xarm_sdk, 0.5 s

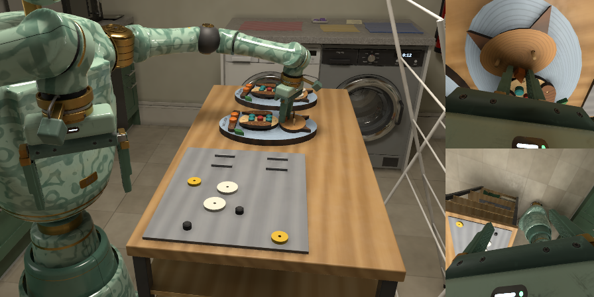R 481 -283 267, 0 0 -100, -65 -76 0, 110. L 452 596 49, -12 1 -99, -9 -100 0, 27. Base. Camera 912 -630 594, -44 77 -45, 87 49 -2
right.set_servo_cartesian([481.2, -283.4, 267.4, -179.8, -0.2, -40.2])
right.set_gripper_position(850)
left.set_servo_cartesian([451.6, 595.6, 48.6, 179.9, 7.1, -5.3])
left.set_gripper_position(208)
base.move(0.0, 0.0, 0.0)

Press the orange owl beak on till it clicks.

right.set_servo_cartesian([481.1, -283.4, 267.4, -179.8, -0.2, -40.2])
left.set_servo_cartesian([451.1, 595.6, 65.2, 179.7, 3.2, -5.3])
base.move(-0.1, 0.0, 0.0)
